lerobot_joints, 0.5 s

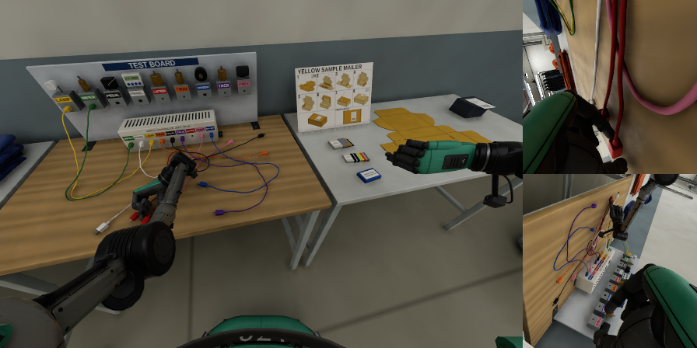R joints 104 93 -116 98 -16 50 7, 492 -361 241, 88 29 -37, -34 94 -7, 12, tips 15 28 124, 15 66 125, 7 44 74, -10 40 66, -22 39 60. L joints 44 -2 13 42 -63 -109 44, 433 380 13, -79 14 -59, -22 -97 7, 15, tips 15 -26 124, 15 -68 125, 7 -44 74, -10 -40 66, -22 -39 59. Torso joints 310. Base. Head 0 43. Camera 109 0 566, 69 0 -73, 0 -100 0
{"right_j1.pos": 104.0, "right_j2.pos": 92.7, "right_j3.pos": -115.6, "right_j4.pos": 97.9, "right_j5.pos": -16.4, "right_j6.pos": 49.8, "right_j7.pos": 7.4, "right_grip.pos": 12, "right_thumb_x.pos": 15.1, "right_thumb_y.pos": 28.2, "right_thumb_z.pos": 123.7, "right_index_x.pos": 15.0, "right_index_y.pos": 65.9, "right_index_z.pos": 125.1, "right_middle_x.pos": 6.7, "right_middle_y.pos": 43.6, "right_middle_z.pos": 73.9, "right_ring_x.pos": -9.8, "right_ring_y.pos": 40.1, "right_ring_z.pos": 65.7, "right_little_x.pos": -21.7, "right_little_y.pos": 39.0, "right_little_z.pos": 59.6, "left_j1.pos": 43.6, "left_j2.pos": -1.9, "left_j3.pos": 13.1, "left_j4.pos": 42.1, "left_j5.pos": -62.8, "left_j6.pos": -108.9, "left_j7.pos": 43.9, "left_grip.pos": 15, "left_thumb_x.pos": 15.4, "left_thumb_y.pos": -25.9, "left_thumb_z.pos": 124.1, "left_index_x.pos": 15.2, "left_index_y.pos": -67.5, "left_index_z.pos": 125.4, "left_middle_x.pos": 6.6, "left_middle_y.pos": -43.5, "left_middle_z.pos": 73.8, "left_ring_x.pos": -9.7, "left_ring_y.pos": -40.0, "left_ring_z.pos": 65.8, "left_little_x.pos": -21.6, "left_little_y.pos": -39.5, "left_little_z.pos": 59.2, "t1.pos": 310.0, "forward.pos": 0.0, "left.pos": 0.0, "turn_left.pos": 0.0, "pan.pos": 0.0, "tilt.pos": 43.1}

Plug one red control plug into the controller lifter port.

{"right_j1.pos": 104.0, "right_j2.pos": 92.6, "right_j3.pos": -115.6, "right_j4.pos": 97.9, "right_j5.pos": -16.4, "right_j6.pos": 49.8, "right_j7.pos": 7.4, "right_grip.pos": 12, "right_thumb_x.pos": 15.6, "right_thumb_y.pos": 28.2, "right_thumb_z.pos": 123.7, "right_index_x.pos": 14.9, "right_index_y.pos": 65.7, "right_index_z.pos": 125.1, "right_middle_x.pos": 6.7, "right_middle_y.pos": 43.7, "right_middle_z.pos": 74.1, "right_ring_x.pos": -9.9, "right_ring_y.pos": 40.2, "right_ring_z.pos": 65.6, "right_little_x.pos": -21.5, "right_little_y.pos": 38.9, "right_little_z.pos": 59.6, "left_j1.pos": 43.6, "left_j2.pos": -1.9, "left_j3.pos": 13.2, "left_j4.pos": 41.9, "left_j5.pos": -62.8, "left_j6.pos": -108.9, "left_j7.pos": 43.9, "left_grip.pos": 5, "left_thumb_x.pos": 15.3, "left_thumb_y.pos": -32.6, "left_thumb_z.pos": 125.1, "left_index_x.pos": 15.1, "left_index_y.pos": -60.7, "left_index_z.pos": 125.6, "left_middle_x.pos": 6.5, "left_middle_y.pos": -43.5, "left_middle_z.pos": 73.8, "left_ring_x.pos": -9.7, "left_ring_y.pos": -40.0, "left_ring_z.pos": 65.8, "left_little_x.pos": -21.3, "left_little_y.pos": -39.4, "left_little_z.pos": 59.0, "t1.pos": 310.0, "forward.pos": 0.0, "left.pos": 0.0, "turn_left.pos": 0.0, "pan.pos": 0.0, "tilt.pos": 43.1}
